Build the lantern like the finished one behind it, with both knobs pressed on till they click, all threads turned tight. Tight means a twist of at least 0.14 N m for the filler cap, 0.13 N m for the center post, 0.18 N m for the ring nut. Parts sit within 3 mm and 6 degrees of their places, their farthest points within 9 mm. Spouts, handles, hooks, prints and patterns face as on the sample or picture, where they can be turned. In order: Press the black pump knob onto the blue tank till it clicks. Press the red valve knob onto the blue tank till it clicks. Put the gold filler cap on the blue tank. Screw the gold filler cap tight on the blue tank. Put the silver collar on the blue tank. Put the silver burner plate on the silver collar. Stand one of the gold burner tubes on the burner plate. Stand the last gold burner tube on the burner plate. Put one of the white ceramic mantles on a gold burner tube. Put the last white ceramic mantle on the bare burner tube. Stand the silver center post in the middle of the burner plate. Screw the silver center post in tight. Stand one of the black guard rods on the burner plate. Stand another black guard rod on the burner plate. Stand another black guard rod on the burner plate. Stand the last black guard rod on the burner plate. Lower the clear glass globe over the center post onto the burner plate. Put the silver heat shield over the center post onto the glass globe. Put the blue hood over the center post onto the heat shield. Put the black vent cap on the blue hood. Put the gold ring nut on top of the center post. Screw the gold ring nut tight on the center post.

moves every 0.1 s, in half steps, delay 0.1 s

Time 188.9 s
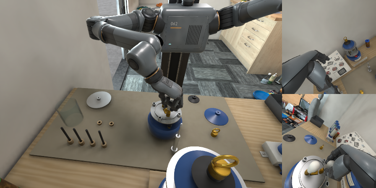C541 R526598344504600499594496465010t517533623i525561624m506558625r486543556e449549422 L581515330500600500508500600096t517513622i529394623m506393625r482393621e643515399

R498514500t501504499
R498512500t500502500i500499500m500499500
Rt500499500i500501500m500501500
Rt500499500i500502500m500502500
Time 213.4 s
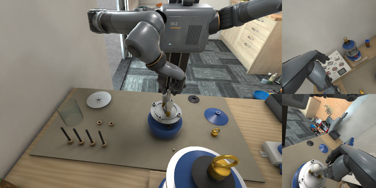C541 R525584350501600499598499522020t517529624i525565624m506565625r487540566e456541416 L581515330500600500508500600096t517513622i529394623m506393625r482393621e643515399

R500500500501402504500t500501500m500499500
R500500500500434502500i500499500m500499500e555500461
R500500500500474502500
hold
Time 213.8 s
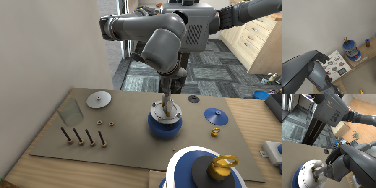C541 R525585349501600500565499576017t517531624i525564624m506564625r487540566e469543404 L581515329500600500508500600096t517513622i529394623m506393625r482393621e643514400

Rt500502500i500499500m500498500
Rt500505500i500496500m500495500
Rt500505500m500495500
Rt500505500i500496500m500495500
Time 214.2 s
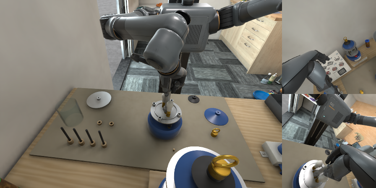C541 R525585350501600500563500578014t517532624i525562624m506561625r487540566e470543404 L581515330500600500508500600096t517513622i529394623m506393625r482393621e643514399

Rt500499500i500501500m500495500
Rt500506498i500498499m500498499
Rt501514495i500494498m500495497r500500498
Rt502518494i499492498m500494496r500500497
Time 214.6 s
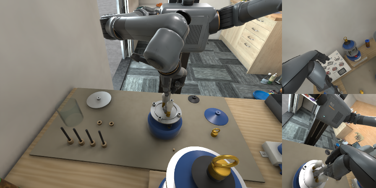C541 R525585350500600500563500578010t517532624i525561624m506557625r487540566e470543404 L581515330500600500508500600096t517513622i529394623m506393625r482393621e643514399

R500500500t501515495i500494498m500494497
Rr500500497
R500500502500502500500i499493498r500500497
R500500502500534500500
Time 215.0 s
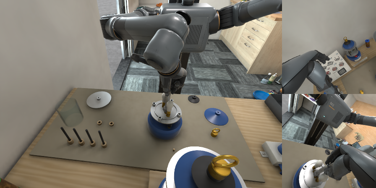C541 R525585350500600500563500578007t517535623i525560624m506557624r487540563e470543404 L581515329500600500508500600096t517513622i529394623m506393625r482393621e643514399

R500500502500572500500r500500497
R500500502500594500500t502515495e429490557
R500500502500600498500r500501497
R502500502500598498500t503516494i499493497m500494497
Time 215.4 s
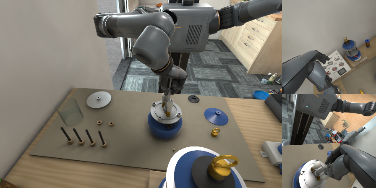C541 R524585350499600500590501543007t516535623i525559624m506557624r487540560e460542411 L581515329500600500508500600096t517513622i529394623m506393625r482393621e643514399

R502500502500598498500t503518494i499492497m500493497e446470570
R502502502500598498500t504519493i499491497m500492496r500501499
R503500503500596498500
R502500502500592498500r500501499
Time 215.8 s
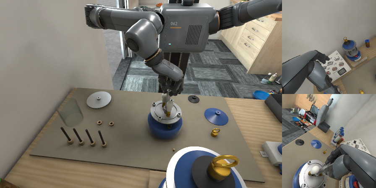C541 R524585350500600500596500471007t516535623i525559624m506557624r487541558e449536426 L581515330500600500508500600096t517513622i529394623m506393625r482393621e643515399

R504502501500588500500
R504502501500588500500
R504502501500592500500
R504502501500596500500e515494476
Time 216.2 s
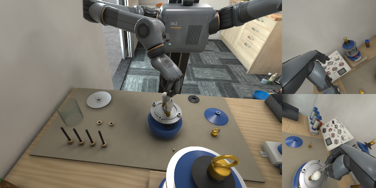C541 R525585350500600500557500418006t516535623i525559624m506557624r486542557e446532432 L581515330500600500508500600096t517513622i529394623m506393625r482393621e643514399

R504502499500598500500
R506502499500600500500
R504502499500600502500e554494432
R503502497500600502500
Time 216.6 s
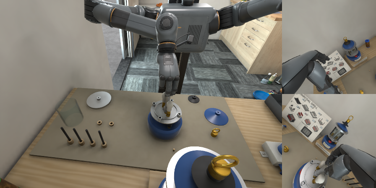C541 R525585350501600500487500401006t516535623i525559624m506557624r486542557e451532425 L581515330500600500508500600096t517513622i529394623m506393625r482393621e643514399

R503500497500602502500
R503500497500586502500t502511497i500494498m500495498e565496442
R503500497500546502500t500502500i500499500m500499500
R503500497500514502500t500499500i500501500m500501500
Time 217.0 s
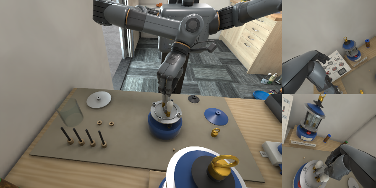C541 R525585350501600499426500432007t516535623i525559624m506557624r486542557e464530412 L581515330500600500508500600096t517513622i529394623m506393625r482393621e643515399

R502500500t501499500i500502500m500501500
Rt501498500i500502500m500502500
Rt501498500i500503500m500502500
Rt500496500i500504500m500506500r500499503
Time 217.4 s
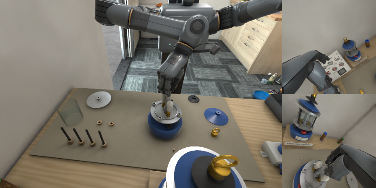C541 R526585350500600499422500437011t516533623i525562625m506559625r486542557e465530410 L581515330500600500508500600096t517513622i529394623m506393625r482393621e643515399

Rm500506500r500499505
Rt500497500m500506500r500499505
Rm500502500r500499506
Rm500499500r500499505
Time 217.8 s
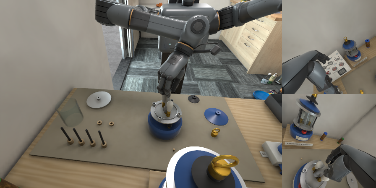C541 R526585350500600499422500437020t516529623i525565625m506566625r487541561e465530410 L581515330500600500508500600096t517513622i529394623m506393625r482393621e643515399

R500500500
Rr500500502
hold
Rr500500501
R500500500500484500500
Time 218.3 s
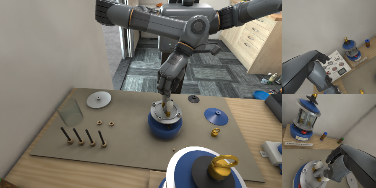C541 R526585350500600500422500437020t516529623i525565625m506565625r487540566e466530410 L581515330500600500508500600096t517513622i529394623m506393625r482393621e643515399

R500500500502446500500
R498500502502416500500
R497500505500402500500e433502566
R497500505500400498500
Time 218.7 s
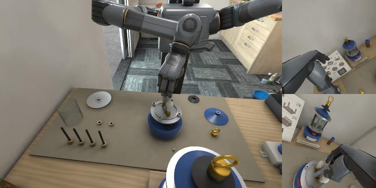C541 R526585350500600501449501414020t516529623i525565625m506565625r487540567e458531416 L581515329500600500508500600096t517513622i529394623m506393625r482393621e643515399

R498498502500400498500
R498500500500402500500
R498500498500402500500
R498498498500406498500e486494528
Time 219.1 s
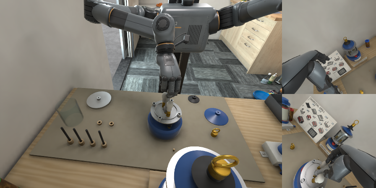C541 R525585350499600501521501402020t516529623i525565625m506565625r487540567e447532429 L581515330500600500508500600096t517513622i529394623m506393625r482393621e643514399

R498498498500410498500
R498496498500412498500
R500498500500408498500e509532469
R500498498500404500500
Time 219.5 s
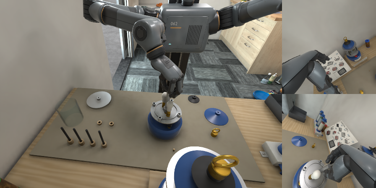C541 R525585350499600500578501437020t516529623i525565625m506565625r487540567e446532431 L581515330500600500508500600096t517513622i529394623m506393625r482393621e643515399

R500500498500400500500
R500498498500398500500
R500500498500398502500
R502500498500400502500t500502500i500498500m500498500e570520427
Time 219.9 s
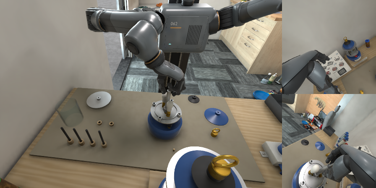C541 R525585350500600499600500505020t516529623i525565625m506565625r487540567e453541419 L581515329500600500508500600096t517513622i529394623m506393625r482393621e643515399

R502500500502400502500t501504499m500498499
R500498500500404502500t500501500m500499500
R500500500501436504500t501505499i500497499m500497499r500500499e554500465
Rt501511497i500494498m500495498r500500497
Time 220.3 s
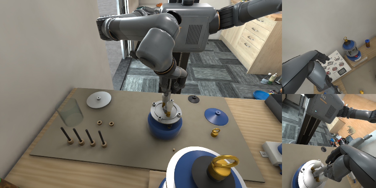C541 R525585350502600500571499570016t517531623i525564625m506563624r487540567e467545406 L581515329500600500508500600096t517513622i529394623m506393625r482393621e643514399

Rt500499500i500499500m500500501r500500501
Rt500496501i500502501m500500501r500500501
Rt500496501m500498501
Rm500495500
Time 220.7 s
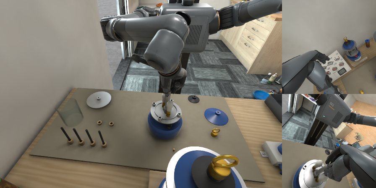C541 R525585350500600500563500578014t517532623i525562624m506561624r487540566e470544404 L581515329500600500508500600096t517513622i529394623m506393625r482393621e643514399

R500500500500500500500m500495500
Rm500495500
Rt500501500i500499500m500499500
Rt500508498i500496499m500497498r500500499
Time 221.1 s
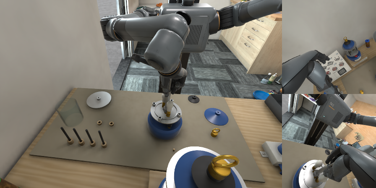C541 R525585350500600500563500578014t517530624i525563625m506556625r487540567e470544404 L581515330500600500508500600096t517513622i529394623m506393625r482393621e643514399

Rt501515496i499492498m500494497r500500497
Rt502519494i499490497m500491496
Rt501511497i500495499m500494497r500500497
Rt501511497i500495498m500494497r500500497
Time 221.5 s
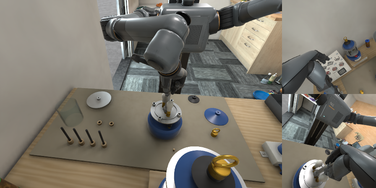C541 R525585349500600500563500578007t517535623i525560624m506555624r487540564e470544404 L581515329500600500508500600096t517513622i529394623m506393625r482393621e643514399

Rr500500497
R500500500500504500500r500500497
R500500500500536500500
R500500502500576500500r500501497
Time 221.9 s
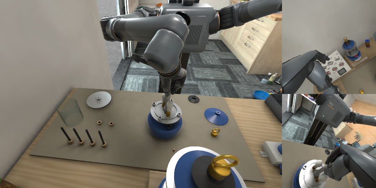C541 R525585349500600500566500575007t517534623i525560624m506555624r487540560e470544404 L581515329500600500508500600096t517513622i529394623m506393625r482393621e643514399

R499500504500596498500e423490560
R499500504500598498500t501512496i500494498r500501498
R501500504500598498500t502514495i499493498m500493497r500501498
R503500503500600498500t502515495i499492498e445468572
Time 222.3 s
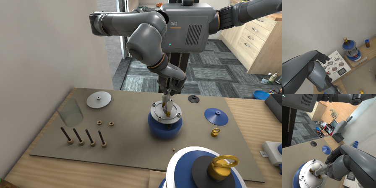C541 R524585350500600500599500514007t516535623i525560624m506555624r487541558e456542415 L581515329500600500508500600096t517513622i529394623m506393625r482393621e643514399

R503500503500598498500t503516494m500492496r500501499
R503500503500596500500i499492497
R503502503500594500500r500501500
R505502503500590498500
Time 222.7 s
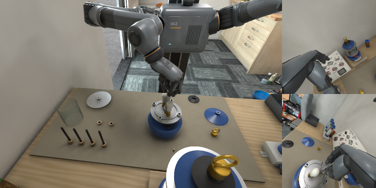C541 R524585350499600500584501445006t517535623i525560624m506555624r486542556e447536429 L581515330500600500508500600096t517513622i529394623m506393625r482393621e643515399

R505500503500590498500
R505502503500592500500
R507502503498596502500
R506502501498598502500e529494455
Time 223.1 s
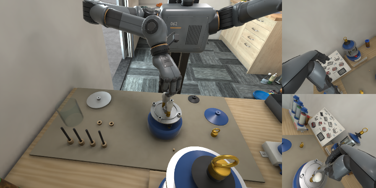C541 R525585350501600501529500404006t517535622i525560624m506555624r486543556e446533431 L581515330500600500508500600096t517513622i529394623m506393625r482393621e643515399

R506502501500598500500
R506500499500600500500
R506500499500600502500
R507500496500598502500e574494430
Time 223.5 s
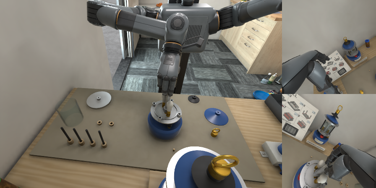C541 R525585350501600500457500410006t517535622i525560624m506555624r486543556e454533420 L581515330500600500508500600096t517513622i529394623m506393625r482393621e643515399

R505500497500576502500t501508498i500496499m500496499e560492449
R505500497500538502500t500501500i500500501m500499500
Rt500499500i500501500m500501500
Rt500498500i500501500m500502500
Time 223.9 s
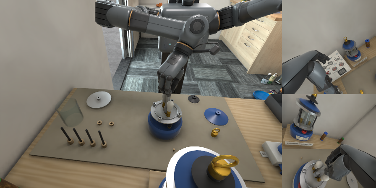C541 R526585350501600500422500437008t516534623i525561625m506556625r486543556e465532410 L581515330500600500508500600096t517513622i529394623m506393625r482393621e643515399

Ri500502499m500502499
Rt501497500i500503500m500503500
Ri500503500m500503500
Rt500499500i500501500m500503500
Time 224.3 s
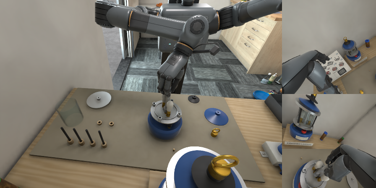C541 R526585350501600500422500437013t517532623i525563624m506559624r486543556e465532410 L581515330500600500508500600096t517513622i529394623m506393625r482393621e643515399

Ri500499500
hold
Rm500499500
hold
R498500502m500498499 L498500500
hold
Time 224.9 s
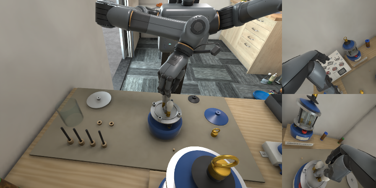C541 R526585350500600500423500437015t517531623i525563624m506562624r486543556e465532410 L581515330500600500508500600096t517513622i529394623m506393625r482393621e643515400

R500500500m500497499 L500500500
R500498500500478500500
R500498502500438500500
R499500504500412500500
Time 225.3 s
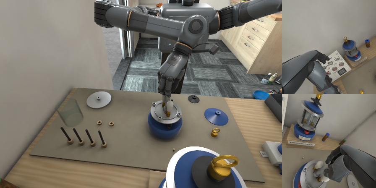C541 R526585350500600500431500428014t517531623i525563624m506560624r486543556e464532411 L581515329500600500508500600096t517513622i529394623m506393625r482393621e643515399

R499500504500402500500e433502568 L498498502
R500500502500400500500
R500500502500400500500
R500500502500402498500
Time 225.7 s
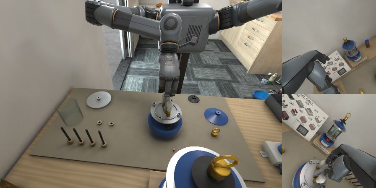C541 R525585350499600500497500400014t517531623i525563624m506559624r486543556e451533424 L581515330500600500508500600096t517513622i529394623m506393625r482393621e643515399

R500498500500404498500e476496540
R500498500500406500500
R500498500500408500500
R500500500500408500500
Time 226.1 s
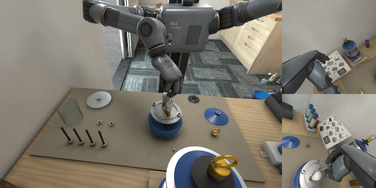C541 R525585350499600500563501423014t517531623i525563624m506559624r486543556e445533432 L581515330500600500508500600096t517513622i529394623m506393625r482393621e643514399

R500500500500408500500
R500500500500406500500
R500498500500402500500
R500498500500400500500m500501500e549522434
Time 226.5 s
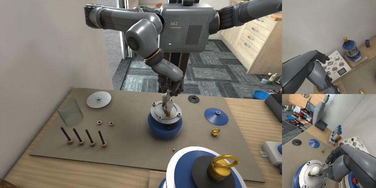C541 R525585350500600500598500481014t517531623i525563624m506559624r486543556e448537426 L581515330500600500508500600096t517513622i529394623m506393625r482393621e643514399

R500500500500400502500
R502500498500400502500t500498501i500501501m500501501r500497510
R502500498500400502500t500499501i500500501m500504501
R500500500500408502500m500503501e572502449
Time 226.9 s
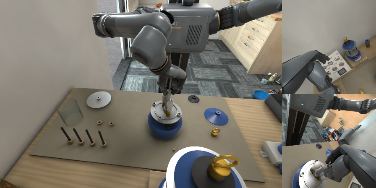C541 R525585350501600500585499553016t516530623i525564625m506560624r487541561e460542411 L581515329500600500508500600096t517513622i529394623m506393625r482393621e643515399

R500500500500446502500
R498498500498482502500i500500499
hold
Rt500504500i500495500m500496500
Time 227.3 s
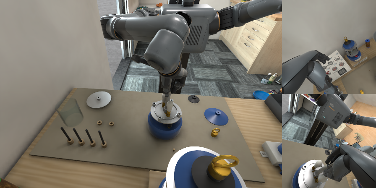C541 R525585350501600500562499578017t516530624i525563625m506563625r487540566e470543404 L581515329500600500508500600096t517513622i529394623m506393625r482393621e643515400

Rt500506500i500496500m500495500
Rt500506500i500495500m500495500
Rt500501500i499494500
Rt501506498i500497499m500497498
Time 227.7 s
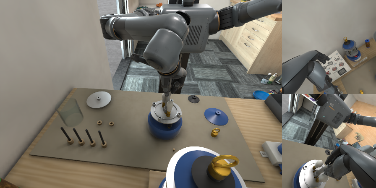C541 R524585350500600500563500578010t516533624i525560625m506559625r487540566e470543404 L581515329500600500508500600096t517513622i529394623m506393625r482393621e643515399

Rt501513496i499494498m500494497r500500498
Rt502519493i499492496m500493496r500500497
Rt502515495i499493497m500494497
R502500500t502515495i499492497m500493497r500500497
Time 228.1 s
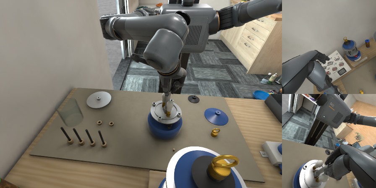C541 R524585350500600500563500578007t517535623i525558625m506558624r487540564e470543404 L581515329500600500508500600096t517513622i529394623m506393625r482393621e643515399

Rr500500497
R502500500500510500500
R502500500500546500500t502516494i499491497r500500497
R500500502500580500500t502517494i499490497m500492497
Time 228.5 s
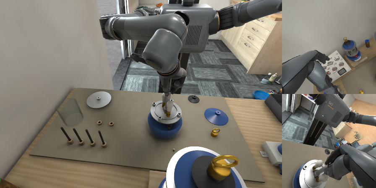C541 R524585350500600500568500573007t517535623i525559625m506558624r487540561e470543404 L581515330500600500508500600096t517513622i529394623m506393625r482393621e643515399

R500500502500598498500t502519493i499489496r500501497e425488560
R502500502500598498500m500491496
R502502502500598498500r500501498
R502502502500600498500t502520493r500501499e448472569
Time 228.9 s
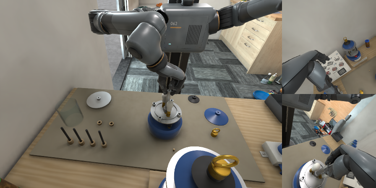C541 R524585350499600500599501511006t516535623i524558625m506558624r487541558e456541416 L581515330500600500508500600096t517513622i529394623m506393625r482393621e643514399

R502502502500596498500
R502502502500594498500
R502502500500590498500m500492496r500501499
R502502500502590498500
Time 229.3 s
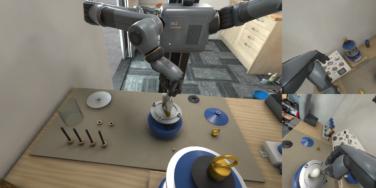C541 R525585350500600500582500443006t516535623i524558625m506558624r487542557e447535429 L581515330500600500508500600096t517513622i529394623m506393625r482393621e643514399

R502502502502590500500
R504502499500592500500e510492488
R504502499500596500500
R502502500500598500500
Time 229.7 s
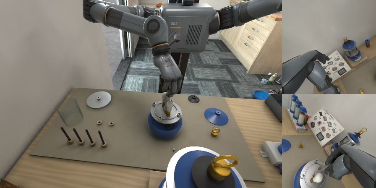C541 R525585350501600500528500404006t515536623i524558625m506559624r486543556e446532432 L581515329500600500508500600096t517513622i529394623m506393625r482393621e643514399

R502502498500600502500
R502502498500600502500e556490432
R502502498500600502500
R502502498500600502500t504518493
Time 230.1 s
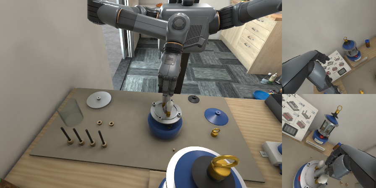C541 R526585350501600500456500410006t515536623i524558625m506559624r486543556e454531420 L581515330500600500508500600096t517513622i529394623m506393625r482393621e643514399

R502502500500574502500t502509497i500495498m500495498
R502500500500534502500t500499500i500501500m500500501
Rm500501500
R500500500502502502500t500498500i500501500m500502500
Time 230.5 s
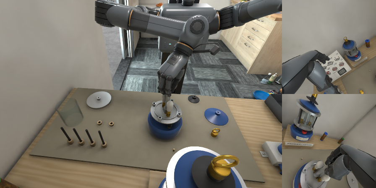C541 R526585350501600499423500437009t515534623i525559625m506560625r486543556e465531410 L581515329500600500508500600096t517513622i529394623m506393625r482393621e643514399

Rt500498500i500502500m500502499
Rt500497500i500503500m500503500
Rt501495500i501505500m500505500r500499504
Rm500505500r500497506
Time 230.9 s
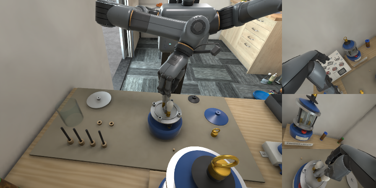C541 R526585350500600500422500437014t515532623i525562625m506563625r486543556e465531410 L581515329500600500508500600096t517513622i529394623m506393625r482393621e643514399

Rt501498500m500502500r500497507
R500500502t501499500r500499506
Rm500499500r500500504
Rr500501503
